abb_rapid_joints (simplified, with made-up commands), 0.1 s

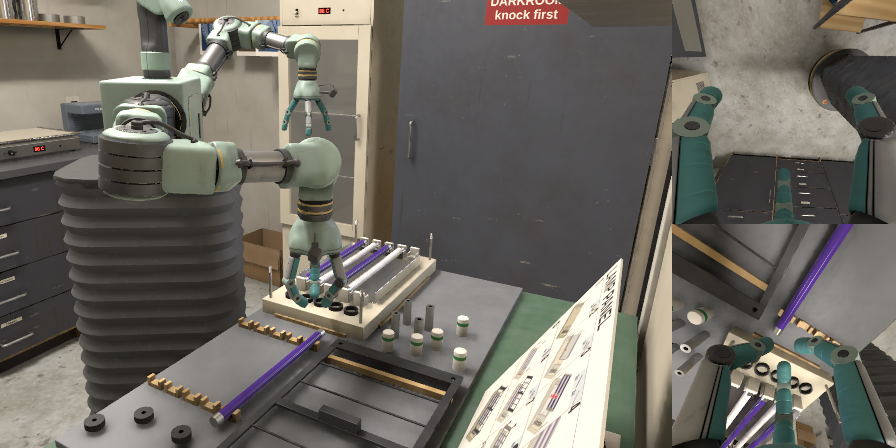R joints 87 84 -93 115 -124 102 34, 365 -458 953, 0 0 -100, -83 56 0, 27, tips 0 -22 147, 18 12 146, -18 11 146. L joints -21 126 24 112 -86 92 -85, 393 376 1141, 0 0 -100, 0 -100 0, 142, tips 0 82 147, 71 -41 147, -71 -41 147. Torso joints 399. Base. Camera 309 -1301 1359, 10 95 -30, 99 -10 2
T_ROB_R: MoveAbsJ [87.1,83.7,-93.3,114.9,-124.5,101.7,33.6], v10, fine, tool0;
T_ROB_R: g_MoveTo 27.1;
T_ROB_R: Set_thumb [0.0,-21.9,146.6];
T_ROB_R: Set_index [18.1,11.5,146.2];
T_ROB_R: Set_middle [-18.5,10.7,146.2];
T_ROB_L: MoveAbsJ [-20.7,126.0,24.3,112.2,-86.3,92.4,-84.6], v10, fine, tool0;
T_ROB_L: g_MoveTo 142.1;
T_ROB_L: Set_thumb [0.0,82.0,146.6];
T_ROB_L: Set_index [71.1,-41.0,146.5];
T_ROB_L: Set_middle [-71.1,-41.0,146.5];
Set_torso [399.0];
Set_base [0.0,0.0,0.0];

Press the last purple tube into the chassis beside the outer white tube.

T_ROB_R: MoveAbsJ [85.8,92.6,-93.2,112.4,-123.3,99.8,24.0], v400, fine, tool0;
T_ROB_R: g_MoveTo 27.2;
T_ROB_R: Set_thumb [0.0,-21.7,146.0];
T_ROB_R: Set_index [17.9,12.0,145.8];
T_ROB_R: Set_middle [-19.1,10.5,146.5];
T_ROB_L: MoveAbsJ [-20.8,126.1,24.3,112.2,-86.3,92.3,-84.6], v10, fine, tool0;
